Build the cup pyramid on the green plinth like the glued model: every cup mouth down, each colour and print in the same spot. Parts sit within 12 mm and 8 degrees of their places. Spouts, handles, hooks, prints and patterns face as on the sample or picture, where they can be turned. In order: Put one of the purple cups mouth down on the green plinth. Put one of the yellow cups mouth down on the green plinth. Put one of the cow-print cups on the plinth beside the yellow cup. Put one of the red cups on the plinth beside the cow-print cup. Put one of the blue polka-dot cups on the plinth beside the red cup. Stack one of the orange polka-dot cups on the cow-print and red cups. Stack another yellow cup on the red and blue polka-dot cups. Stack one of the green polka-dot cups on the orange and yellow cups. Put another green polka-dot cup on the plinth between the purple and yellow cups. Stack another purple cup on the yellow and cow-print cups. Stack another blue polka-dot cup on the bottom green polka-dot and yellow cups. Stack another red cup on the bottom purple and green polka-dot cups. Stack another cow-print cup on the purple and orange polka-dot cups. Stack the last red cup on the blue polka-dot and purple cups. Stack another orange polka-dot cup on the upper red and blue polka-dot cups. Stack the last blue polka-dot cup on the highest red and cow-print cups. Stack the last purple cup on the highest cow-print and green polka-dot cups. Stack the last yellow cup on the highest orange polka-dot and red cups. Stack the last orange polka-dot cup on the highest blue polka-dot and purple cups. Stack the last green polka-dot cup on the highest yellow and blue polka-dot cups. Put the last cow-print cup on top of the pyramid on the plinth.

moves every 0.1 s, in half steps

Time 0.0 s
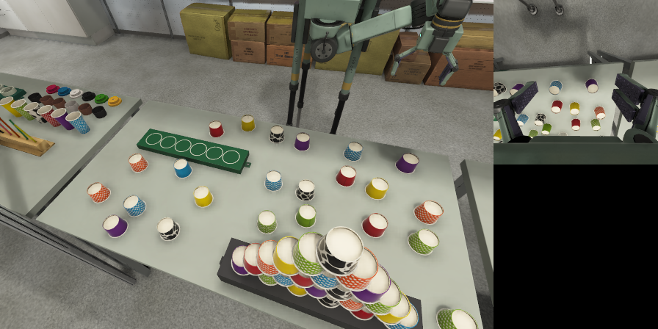C552 R623610414500600500591500459120e655591487

hold
R500496500
R500484500e500484500
R500474500e500474500
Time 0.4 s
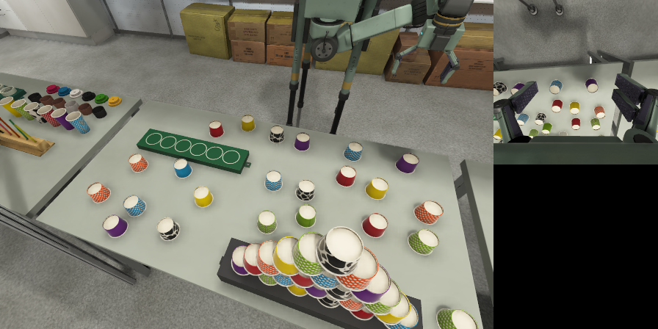C552 R624609414500600500591500459120e655589487

R500476500e500474500
R500490500
hold
hold
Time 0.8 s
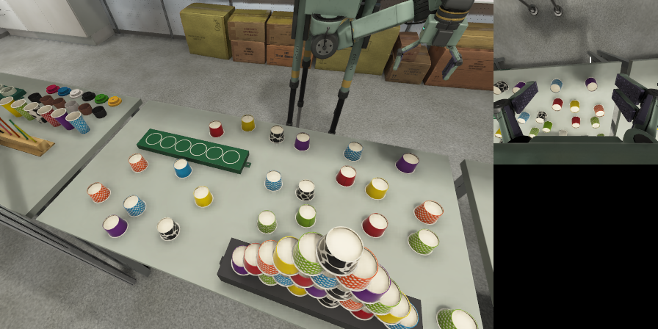C552 R623606414500600500591500459120e655586487

hold
hold
B504497501
B513491504
B526482508
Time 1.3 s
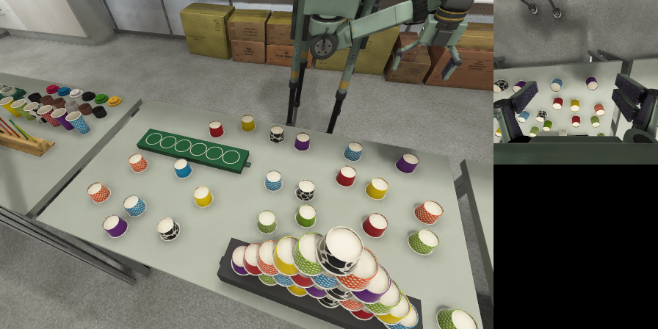C552 R622605412500600500592500460120e653586486

B537474512
B546467514
B550465515
B549465515
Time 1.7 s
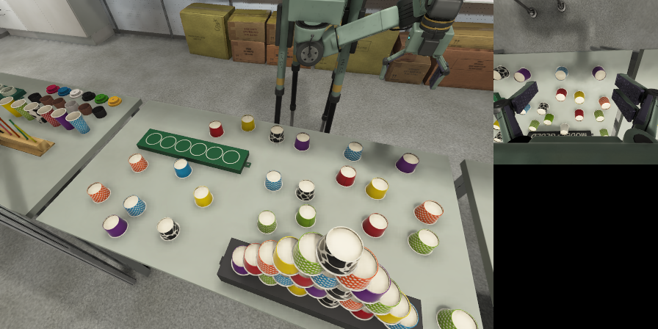C552 R607605401500600500593500463120e638586477

B545468514
B537474512
B526482508
B512492504
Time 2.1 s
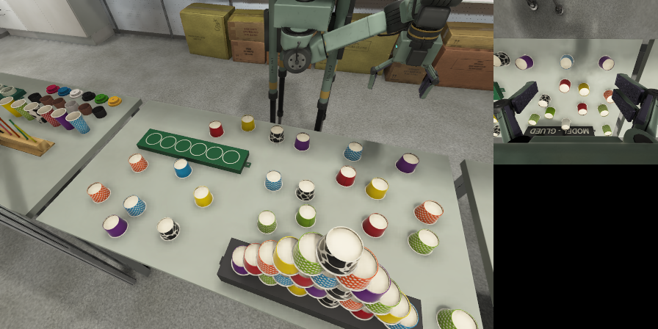C552 R598606393500600500594500466120e624586469

hold
hold
hold
hold
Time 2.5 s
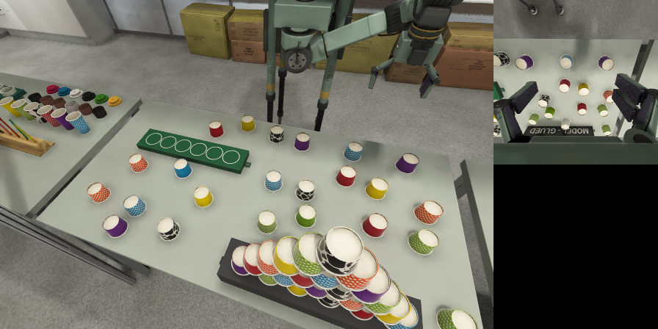C552 R598606393500600500594500466120e624586468

hold
hold
R504500500491506504500e505502524
R506502500481512507500e510504546
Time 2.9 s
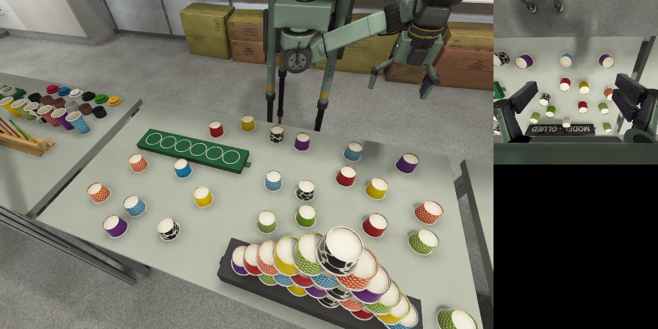C552 R598606393498600496593500464120e624586470

R512502502474516510500
R513502499469518514500e523540551
R516502496468518517500e519538559
R516502498468518517500e517540558
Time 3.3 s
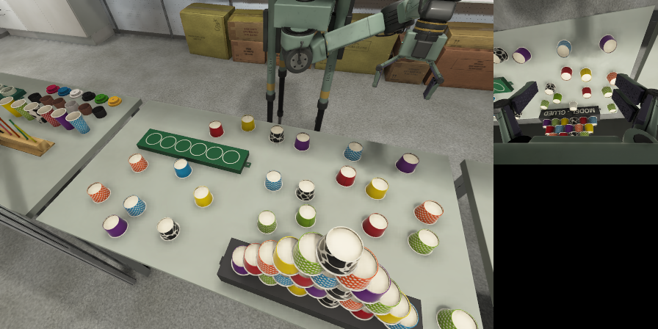C552 R601606392487596476588500452120e628592481

R514502499468518517500e519558546
R516504496469520519500e520572533
R516504496471520520500e517574526
R516504496474518521500
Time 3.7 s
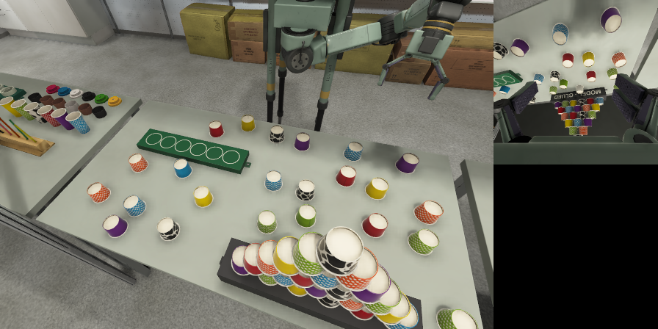C552 R604607392472588461581500442120e632605489

R514504497476516520500
R510504498481514516500
R504502500488508509500
hold
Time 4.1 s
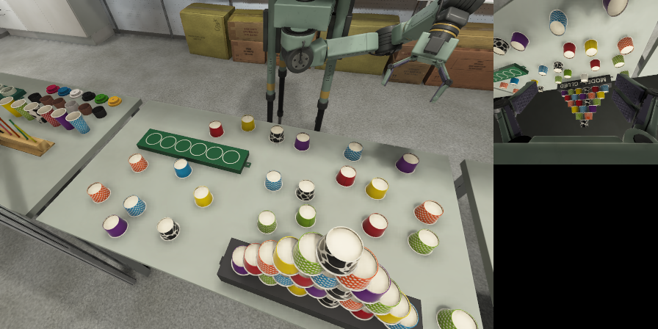C552 R606607391459578452575500434120e633617490

hold
hold
R507510495505510496460
R512520491510522492460
